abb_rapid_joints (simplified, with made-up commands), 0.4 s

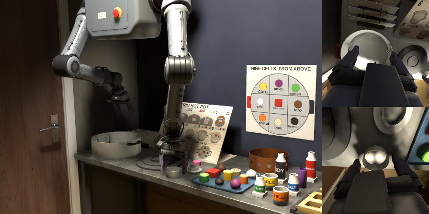R joints -31 25 -38 93 3 -54 28, 91 -178 32, 0 0 -100, 24 -97 0, 94. L joints -43 -8 15 125 -19 -61 3, 246 285 218, 34 0 -94, 0 -100 0, 94. Torso joints 769. Base. Camera -1078 -1147 540, 74 66 -15, 66 -75 -3
T_ROB_R: MoveAbsJ [-31.2,24.7,-37.9,92.8,3.5,-53.9,27.6], v10, fine, tool0;
T_ROB_R: g_MoveTo 94.0;
T_ROB_L: MoveAbsJ [-42.7,-8.2,14.7,125.4,-19.4,-61.2,3.1], v10, fine, tool0;
T_ROB_L: g_MoveTo 94.0;
Set_torso [769.4];
Set_base [0.0,0.0,0.0];

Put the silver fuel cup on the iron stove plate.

T_ROB_R: MoveAbsJ [-30.5,24.8,-38.3,92.0,2.9,-53.6,28.4], v10, fine, tool0;
